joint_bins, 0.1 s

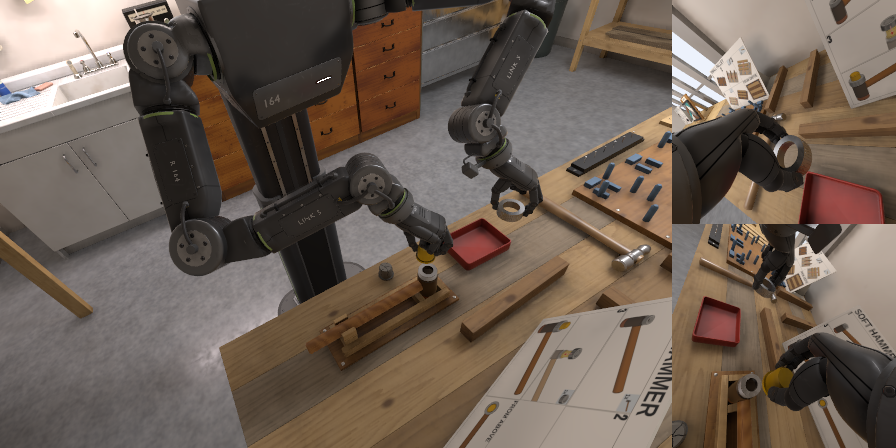R joints 35 20 -62 111 27 -73 25, 430 48 174, 0 0 -100, 70 71 0, 23, tips 13 22 104, 20 57 105, 5 59 105, -8 36 47, -18 35 43. L joints 98 47 -137 120 36 -72 130, 461 256 168, 0 0 -100, -81 -58 0, 41, tips 11 -11 104, 19 -65 106, 5 -64 106, -9 -36 47, -18 -35 43. Torso joints 883. Base. Camera 738 -272 688, -65 31 -70, 55 82 -15

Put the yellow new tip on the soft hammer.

128 127 128 128 128 128 128 27 128 128 128 128 128 128 128 128 128 128 128 128 128 128 128 128 128 128 128 128 128 128 83 128 128 128 128 128 128 128 128 128 128 128 128 128 128 128 128 128 128 128
